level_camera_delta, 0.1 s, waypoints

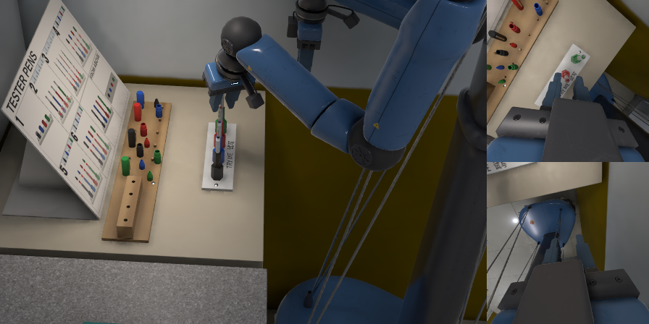R 177 937 1402, -1 100 0, 3 0 100, 30. L -1 951 1275, -14 93 35, 93 0 38, 24. Base. Camera 1943, 3 66 75, 100 -5 0

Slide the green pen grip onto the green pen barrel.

R500500500499500499500 L502489491 B500500500
